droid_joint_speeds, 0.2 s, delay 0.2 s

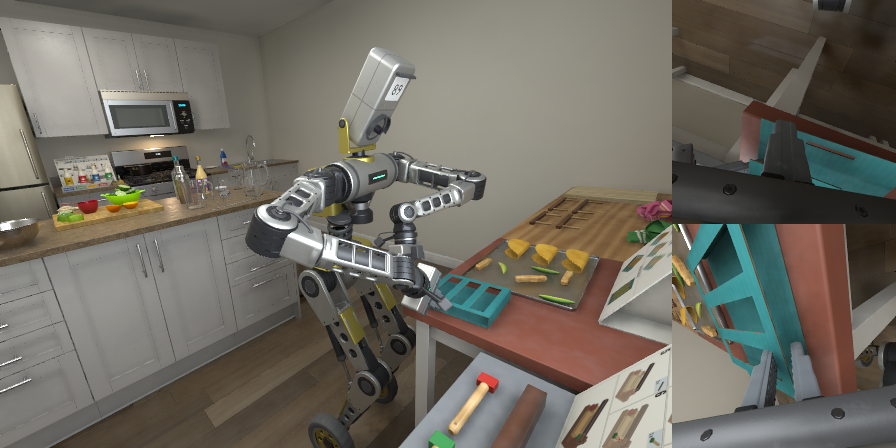R joints 82 71 -112 118 -61 29 -152, 366 -154 22, 14 73 -67, -13 -65 -75, 16. L joints 81 -2 -102 114 -123 76 -67, 277 -123 25, 23 -27 -94, 16 96 -23, 0. Torso joints 378. Base. Camera 615 -873 468, -59 75 -29, 80 60 -6

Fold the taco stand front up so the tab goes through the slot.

[0.00, 0.00, 0.00, 0.00, 0.00, 0.00, 0.00, 0.84, -0.12, -0.01, -0.09, -0.11, -0.13, -0.16, -0.02, 1.00, 0.000, 0.000, 0.000, 0.00]
